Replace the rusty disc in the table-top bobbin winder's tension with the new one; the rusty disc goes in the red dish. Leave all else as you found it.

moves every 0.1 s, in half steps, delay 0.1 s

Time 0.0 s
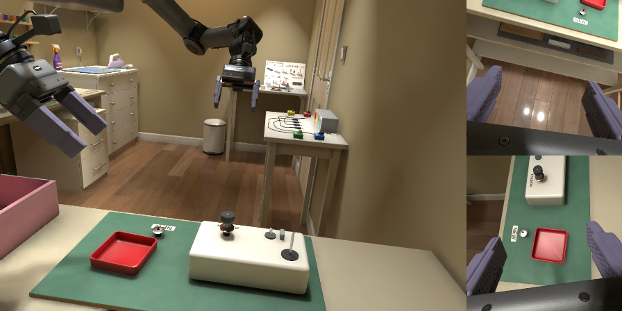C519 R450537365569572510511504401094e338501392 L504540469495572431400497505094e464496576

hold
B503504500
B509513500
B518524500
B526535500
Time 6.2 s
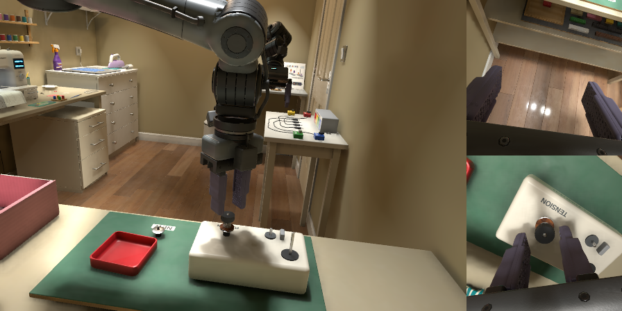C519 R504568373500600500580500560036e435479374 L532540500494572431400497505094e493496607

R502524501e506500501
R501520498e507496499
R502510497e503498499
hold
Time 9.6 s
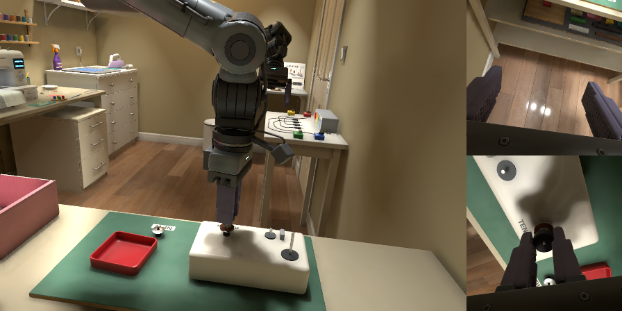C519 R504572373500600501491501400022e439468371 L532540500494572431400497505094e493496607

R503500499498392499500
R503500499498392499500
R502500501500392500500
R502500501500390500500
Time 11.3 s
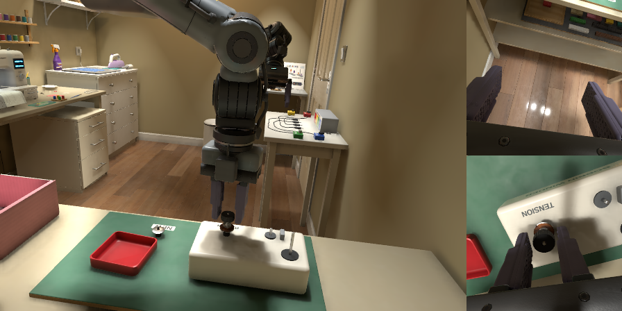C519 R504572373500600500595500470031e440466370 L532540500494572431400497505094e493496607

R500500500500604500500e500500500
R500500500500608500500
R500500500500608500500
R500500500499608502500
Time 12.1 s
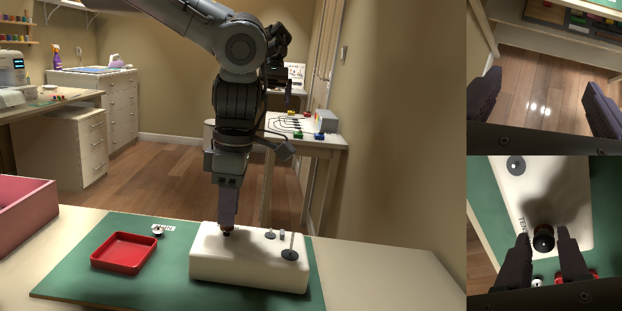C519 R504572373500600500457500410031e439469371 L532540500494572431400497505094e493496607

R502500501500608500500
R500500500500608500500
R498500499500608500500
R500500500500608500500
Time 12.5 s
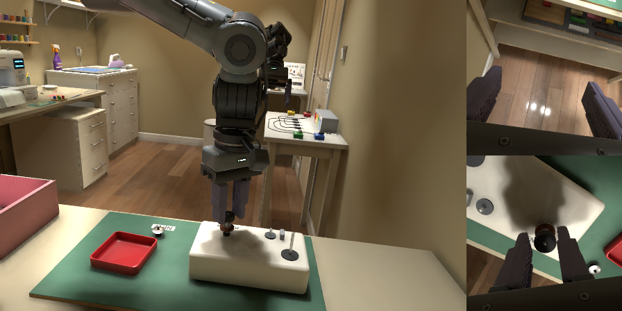C519 R504572373500600500408500460031e438471371 L532540500494572431400497505094e493496607

R500500500500606500500
R500500500500606500500
R498500499501608503500
R500500500502608501500
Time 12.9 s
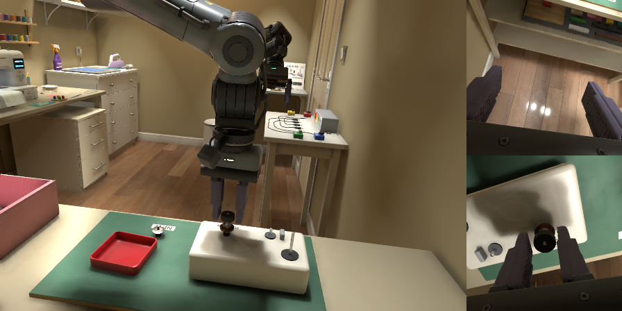C519 R504572373500600500413500549031e437473372 L532540500494572431400497505094e493496607

R502500501500608500500
R500500500500608500500
R500500500500608500500
R500500500500608500500
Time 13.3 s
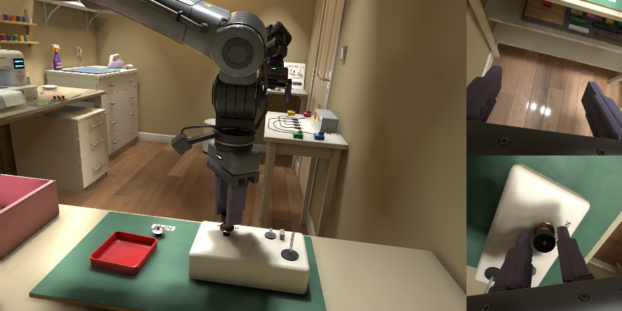C519 R504572373500600500477500597031e436475373 L532540500494572431400497505094e493496607

R500500500500608500500e501508503
R500500500499608502500
R500500500500608500500
R500502500500608500500
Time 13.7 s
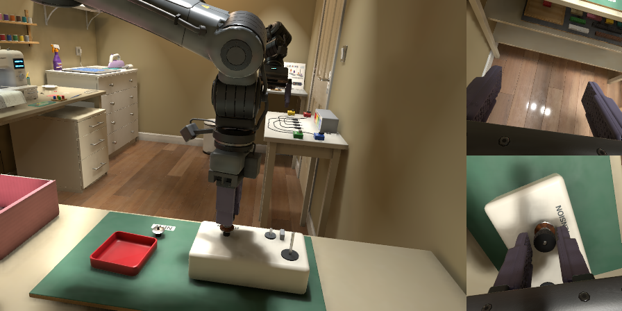C519 R504572373500600500556500583031e436478374 L532540500494572431400497505094e493496607

R500500500500606500500
R502500501500600500500
R500500500500562500500
R498500499500522500500
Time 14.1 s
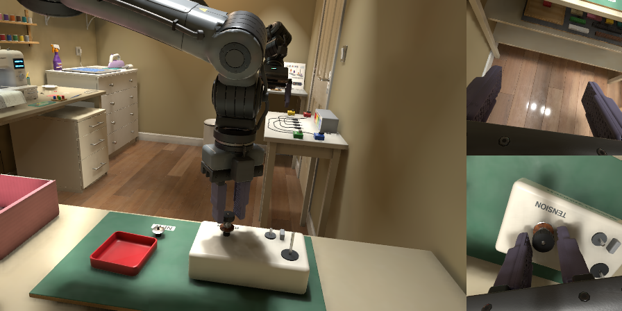C519 R504572373500600500595500532031e435481375 L532540500494572431400497505094e493496607

hold
hold
R502500501500498500489
hold
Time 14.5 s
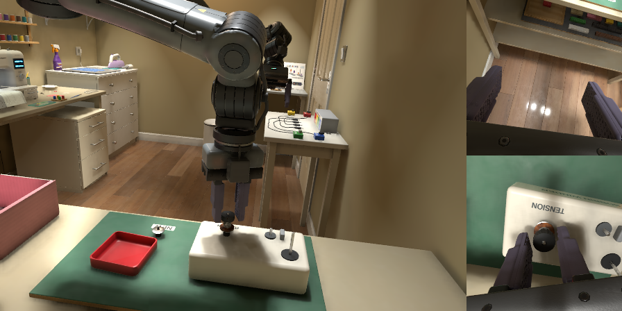C519 R504572373500600500596500529031e435480375 L532540500494572431400497505094e493496607

hold
hold
R500500500500494500500
R500500500500456500500
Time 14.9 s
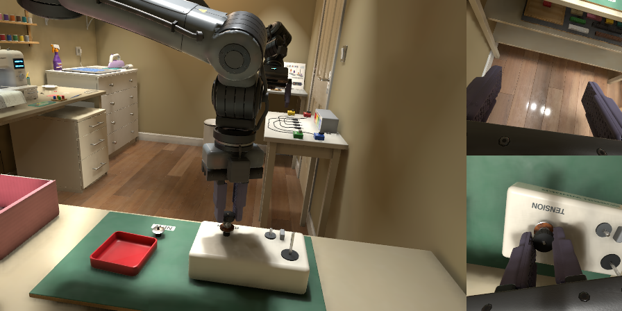C519 R504572373500600500595500530023e435480375 L532540500494572431400497505094e493496607

R500500500500414500497
R500500500500394500500
R500500500500392500500
R500500500500392500500
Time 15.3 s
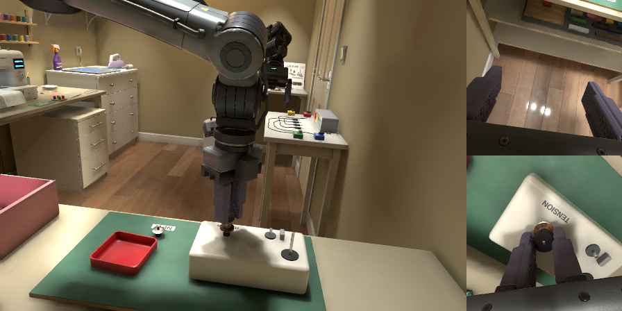C519 R504572373500600500559500581023e436478374 L532540500494572431400497505094e493496607

R500500500500392500500
R500500500500392500500
R500500500500392500500
R498500499502392501500
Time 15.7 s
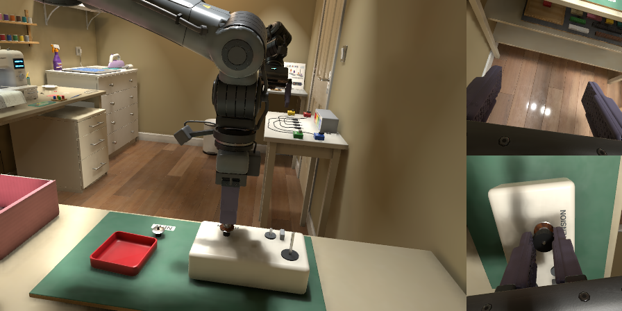C519 R504572374500600500481500598023e437475373 L532540500494572431400497505094e493496607

R498500499500392500500
R498500499500392500500
R499500497500394500500
R499500497500392500500
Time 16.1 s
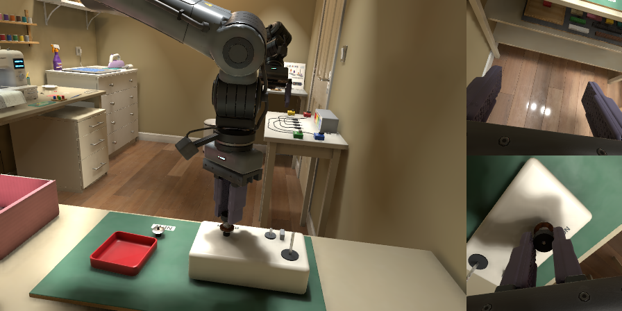C519 R504572374500600500415500553023e437473372 L532540500494572431400497505094e493496607

R501500498500392500500
R501500498500392500500
R501500498500392500500
R501500498500392500500
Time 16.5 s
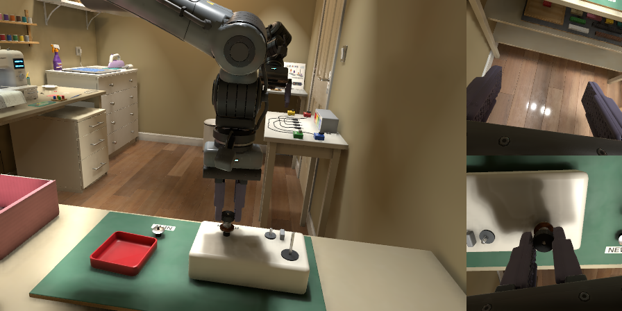C519 R504572374500600500404500473023e438471372 L532540500494572431400497505094e493496607

R501500498500392500500
R501500498500392500500
R501500498501394498500
R501500498501394498500
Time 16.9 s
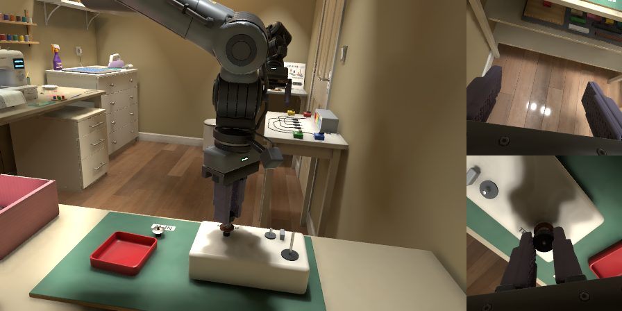C519 R504572374500600500463500407023e439469371 L532540500494572431400497505094e493496607

R503500499500392500500
R503500499500392500500
R503500499501392498500
R503500499501392498500
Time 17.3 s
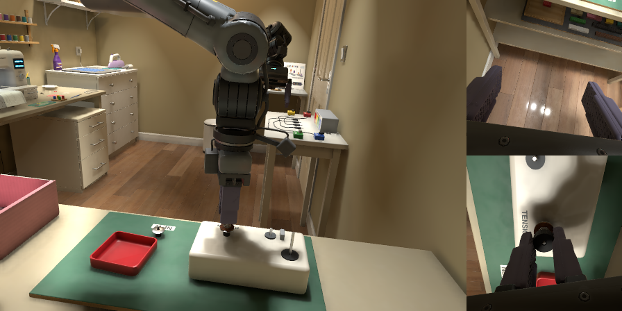C519 R504572373499600500533500406023e440468371 L532540500494572431400497505094e493496607

R502500501501392498500
R502500501501392498500e506486497
R502500501500400500508
R502500501500436500500
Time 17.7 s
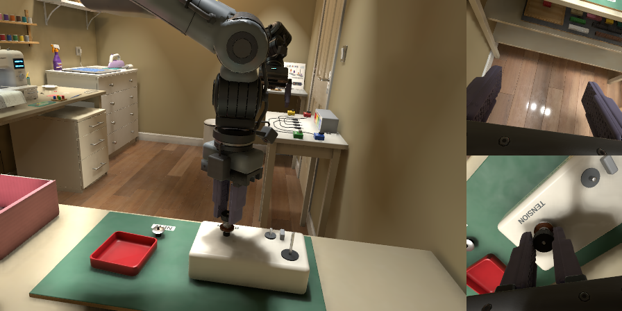C519 R504572373500600500595500467023e441465370 L532540500494572431400497505094e493496607

hold
hold
hold
hold
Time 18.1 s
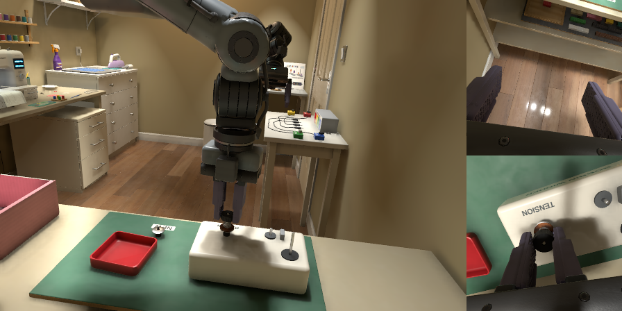C519 R505571373500600500597500477031e441465370 L532540500494572431400497505094e493496607

R498500499500508500500
R498500499500546500500
R500500500500586500500
R500500500500604500500
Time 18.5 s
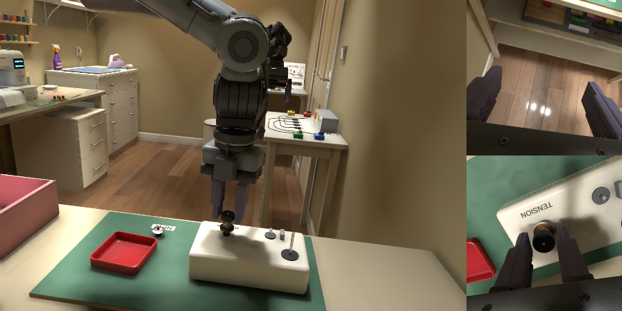C519 R504571373500600500589500454031e441466370 L532540500494572431400497505094e493496607

R500500500500608500500
R500500500500608500500
R500500500500608500500
R500500500500608500500
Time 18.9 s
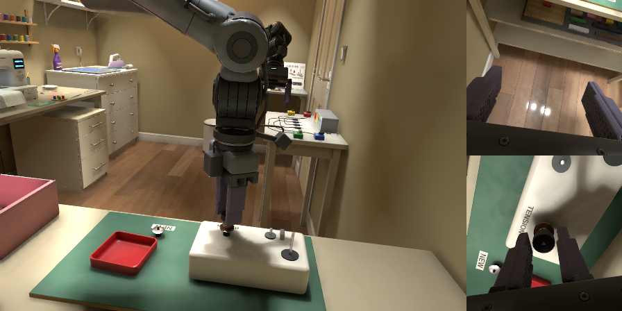C519 R504571373500600500527500404031e440468371 L532540500494572431400497505094e493496607

R500500500499606502500
R500500500499606502500
R500500500500608500500
R500500500500608500500
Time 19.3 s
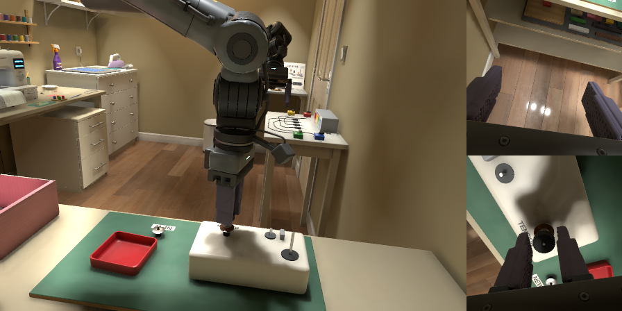C519 R504571373500600500440500420031e439469371 L532540500494572431400497505094e493496607

R500500500500608500500
R502500501500608500500
R500502500500608500500
R500500500500608500500
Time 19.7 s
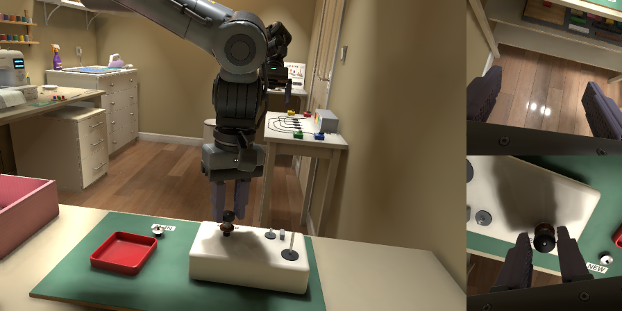C519 R505571373500600500402500479031e438471372 L532540500494572431400497505094e493496607

R498500499499608502500
R500500500499608502500
R502500501500608500500
R499500502500606500500
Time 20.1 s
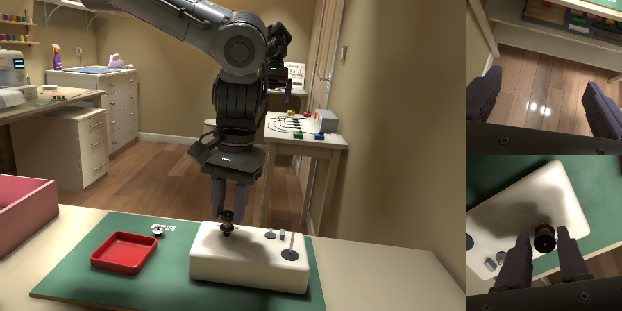C519 R505571373500600500419500558031e437474372 L532540500494572431400497505094e493496607

R498500499500606500500
R500500500500608500500
R500500500500608500500e501506503
R500500500500608500500
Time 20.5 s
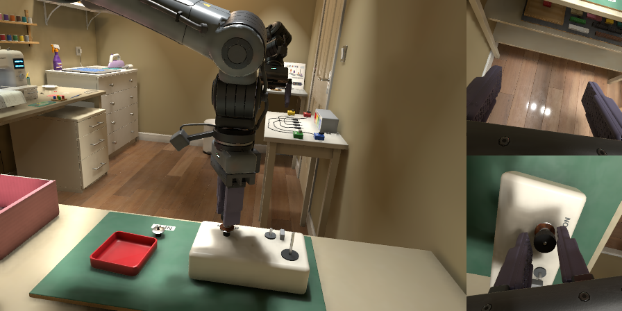C519 R504572373500600500497500600031e436476373 L532540500494572431400497505094e493496607

R502500501500608500500
R500502500500608500500
R500500500500608500500
R500498500500608500500
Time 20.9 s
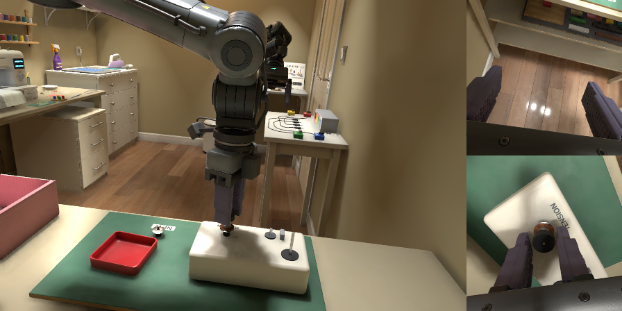C519 R504571373500600500571500570031e436478374 L532540500494572431400497505094e493496607

R500500500500600500500
R500502500500562500500
R500500500500522500500
hold
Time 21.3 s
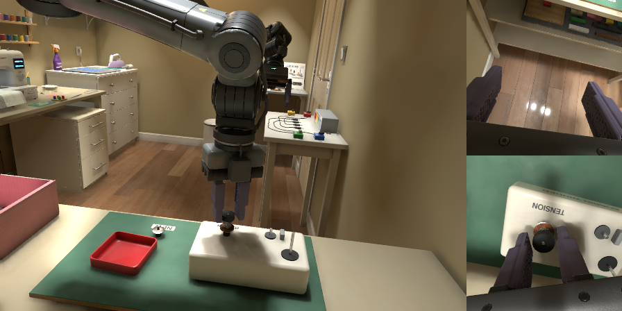C519 R504572373500600500596500529031e435480375 L532540500494572431400497505094e493496607

R500500500
R500500500500498500489
hold
hold
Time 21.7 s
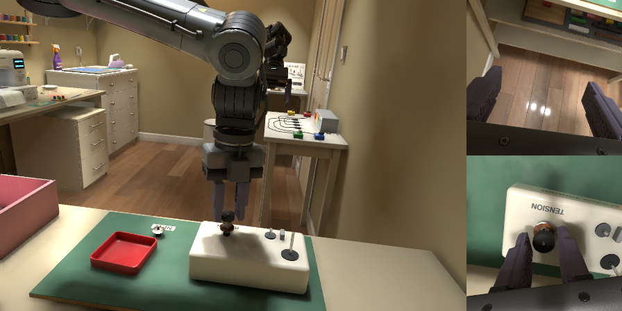C519 R504572373500600500596500529031e435480375 L532540500494572431400497505094e493496607

hold
hold
hold
R500500500500492500500
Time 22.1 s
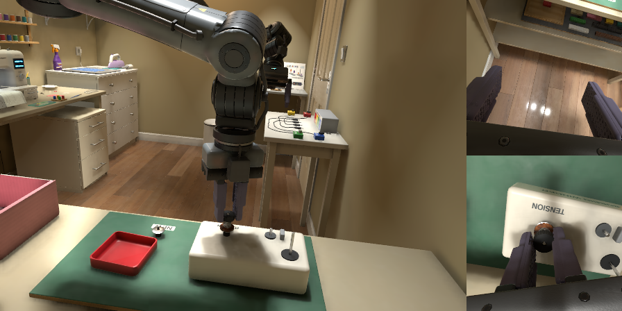C519 R504572373500600500596500529023e435480375 L532540500494572431400497505094e493496607

R500500500500454500500
R500500500500414500500
R500500500500396500500
R500500500500394500500
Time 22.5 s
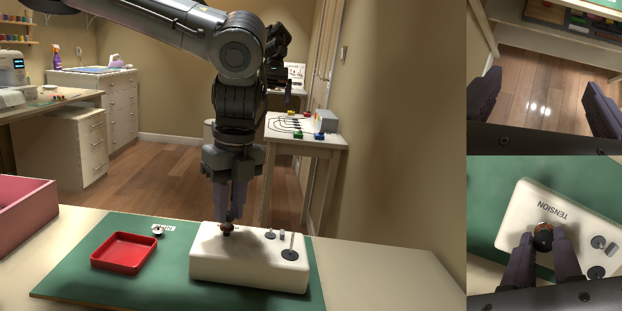C519 R504571373500600500574500567023e436478374 L532540500494572431400497505094e493496607

R500500500500392500500
R500500500500392500500
R500500500500392500500
R500500500500392500500
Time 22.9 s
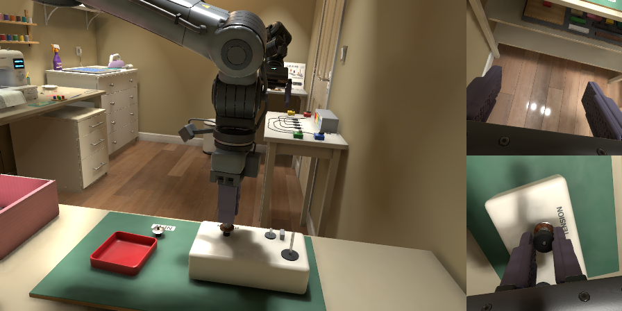C519 R504571373500600500501500600023e436476373 L532540500494572431400497505094e493496607

R500500500500392500500
R500500500500392500500
R500500500500392500500
R500500500500392500500
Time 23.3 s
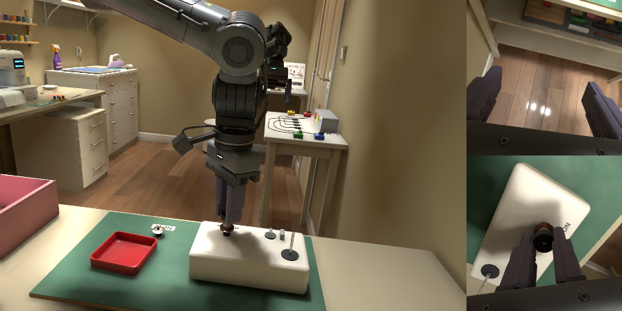C519 R504571373500600500421500561023e437473372 L532540500494572431400497505094e493496607

R500500500500392500500
R500500500500392500500
R500500500500392500500
R500500500500392500500
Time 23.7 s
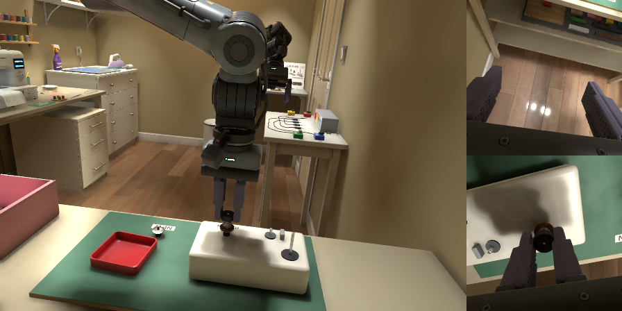C519 R504571373500600500400500494023e438471372 L532540500494572431400497505094e493496607

R501500498500392500500
R501500498500392500500
R500500500500392500500
R500500500500392500500
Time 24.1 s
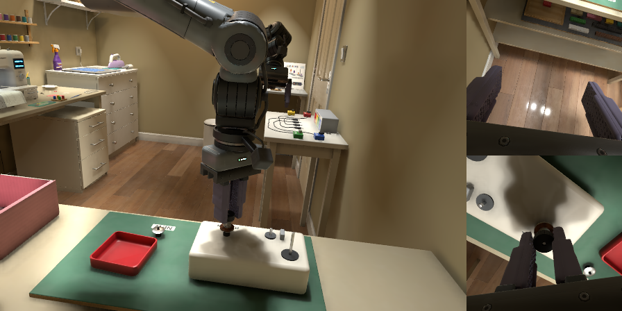C519 R504571373500600500437500422023e439470371 L532540500494572431400497505094e493496607

R500500500500392500500
R500500500500392500500
R500500500500392500500
R500500500500392500500
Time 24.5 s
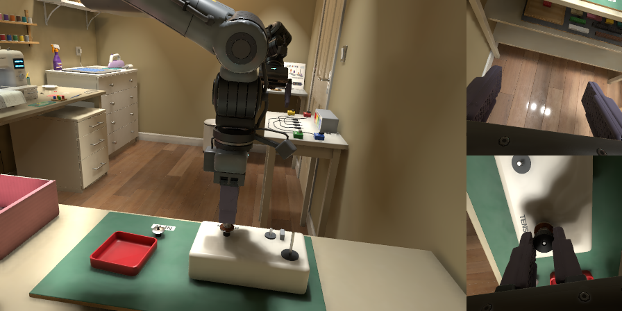C519 R504571373500600500514500401023e439468371 L532540500494572431400497505094e493496607

R500500500500392500500
R500500500500392500500
R500500500500392500500
R500500500500400500508e508488498
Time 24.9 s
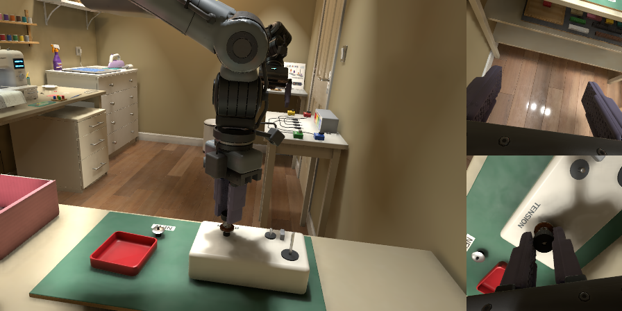C519 R504571373500600500587500452023e440467370 L532540500494572431400497505094e493496607

R500500500500438500500
R500500500500478500500
hold
R500500500500508500500
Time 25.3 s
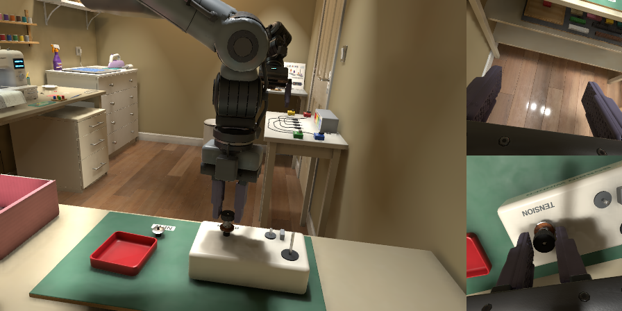C519 R504571373500600500598500478031e441465370 L532540500494572431400497505094e493496607

R500500500500546500500
R500500500500586500500
R500500500500606500500
R500500500500608500500
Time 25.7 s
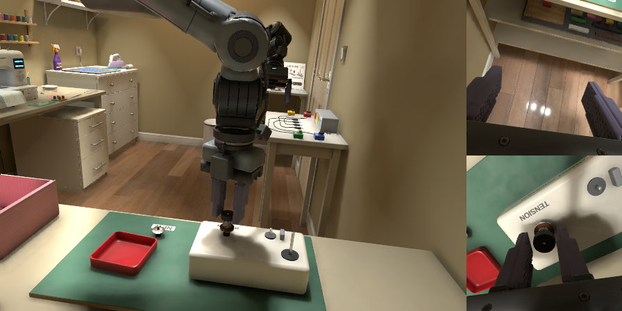C519 R504571373500600500579500438031e440466370 L532540500494572431400497505094e493496607

R500500500500608500500
R500500500500608500500
R500500500500608500500
R500500500500608500500
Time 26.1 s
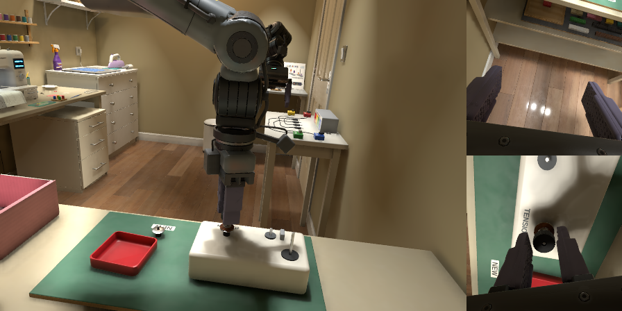C519 R504571373500600500508500400031e439468371 L532540500494572431400497505094e493496607

R500500500500608500500
R500502500500608500500
R502500501500608500500
R500500500500606500500
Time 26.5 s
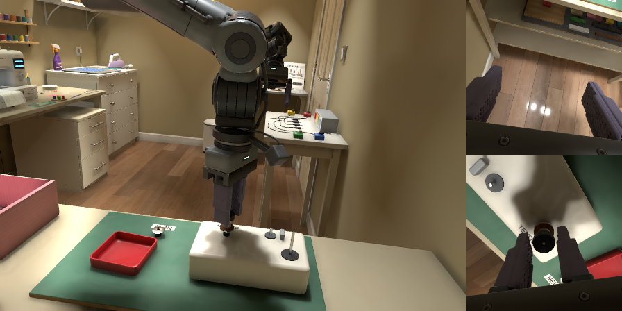C519 R504571373500600500432500426031e439470371 L532540500494572431400497505094e493496607

R500500500499608502500
R500500500499608502500
R500500500500608500500
R498500499500608500500
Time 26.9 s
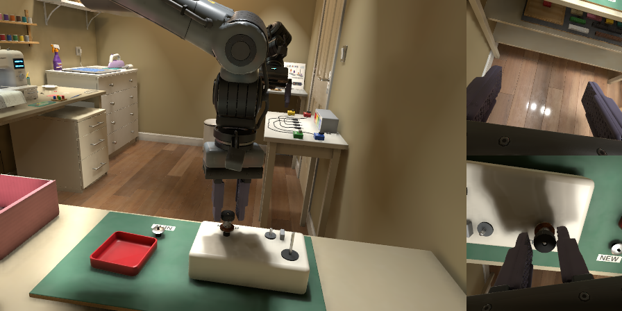C519 R504571373500600500400500499031e438472372 L532540500494572431400497505094e493496607

R500500500500608500500
R502500501500608500500
R500500500500606500500
R500500500500606500500
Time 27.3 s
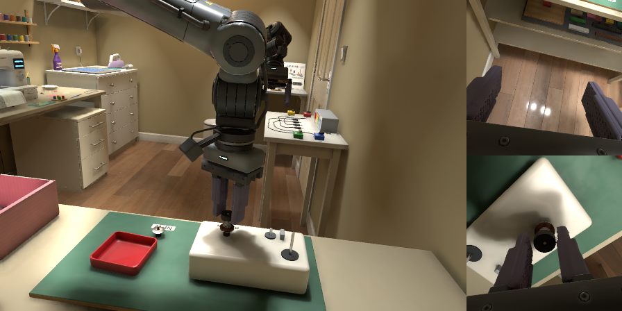C519 R504571373500600500439500579031e437474372 L532540500494572431400497505094e493496607

R500500500500608500500e499504502
R500500500500608500500
R500500500500608500500
R500502500500608500500
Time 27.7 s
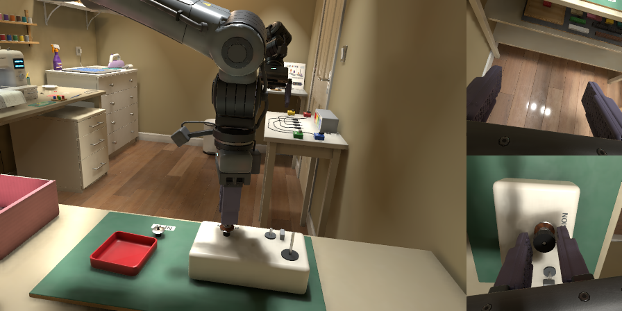C519 R504571373500600500507500600031e436476373 L532540500494572431400497505094e493496607

R500500500500608500500
R500500500502608501500
R500500500500608500500
R500500500500600500500
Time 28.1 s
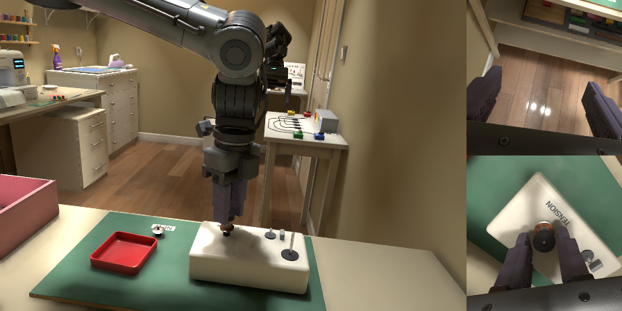C519 R504571373500600500578500563031e435479374 L532540500494572431400497505094e493496607

R500500500500562500500
hold
R500500500500502500500
hold
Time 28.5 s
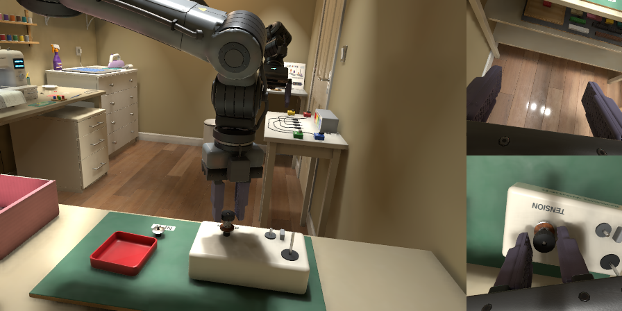C519 R504571373500600500596500530031e435480375 L532540500494572431400497505094e493496607

R500500500500500500489
hold
hold
hold
R500500500500492500500
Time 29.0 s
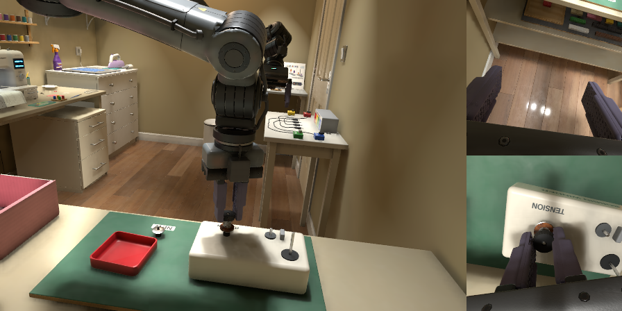C519 R504571373500600500596500529023e435480375 L532540500494572431400497505094e493496607

R500498500500454500500
R500498500500414500500
R500498500500396500500
R500498500500392500500
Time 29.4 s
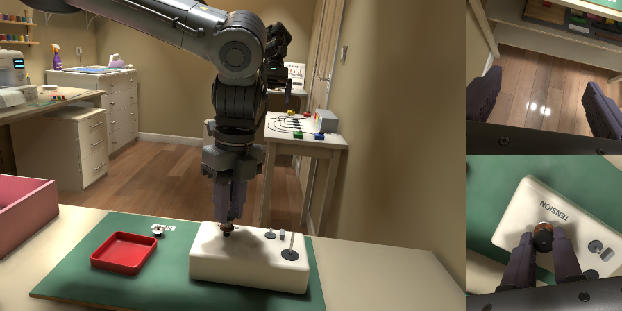C519 R504571373500600500567500575023e436478374 L532540500494572431400497505094e493496607

R500498500500392500500
R500498500500392500500
R500500500500392500500
R500500500500392500500
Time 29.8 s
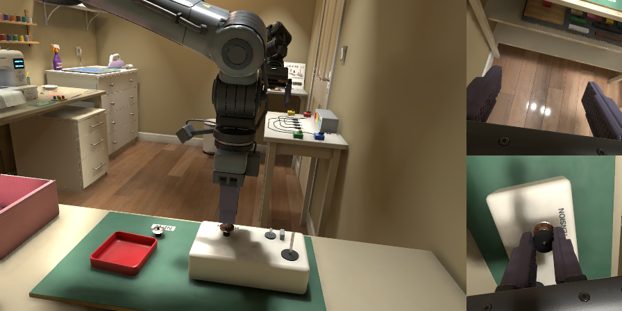C519 R504571373500600500480500598023e437475373 L532540500494572431400497505094e493496607

R500500500500392500500
R500498500500392500500
R500500500500394500500
R500500500500394500500
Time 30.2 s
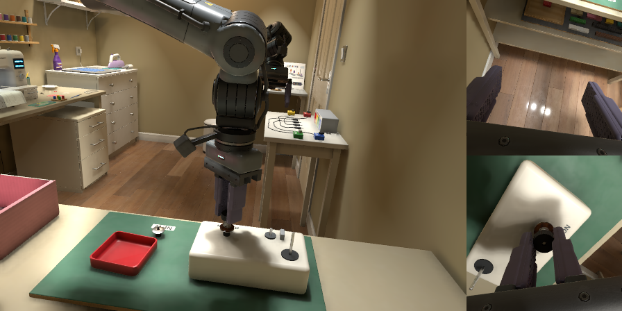C519 R504571374500600500421500561023e437473372 L532540500494572431400497505094e493496607

R501500498500392500500
R501500498500392500500
R501500498500392500500
R501500498500392500500
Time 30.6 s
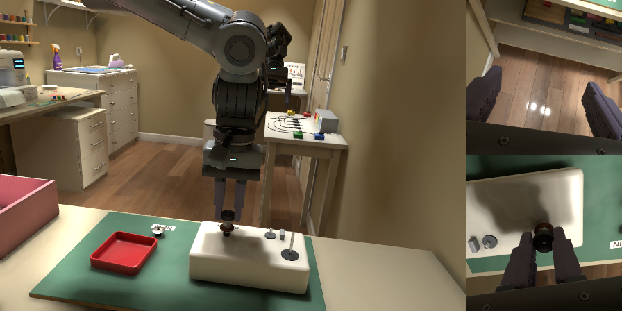C519 R504571374500600500401500483023e438471372 L532540500494572431400497505094e493496607

R501500498500392500500
R501500498500392500500
R501500498500394500500
R501500498500394500500
